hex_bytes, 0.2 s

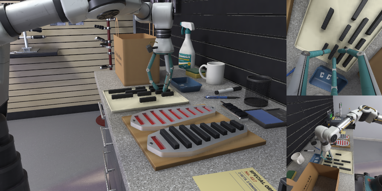R 75 296 942, 0 100 0, -29 0 96, 30, tips 0 -21 199, 18 11 200, -18 10 199. Base. Camera 323, 0 33 94, 100 1 0

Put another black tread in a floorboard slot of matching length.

7FC7F8817800800800D41800800800800800800800800800800800800
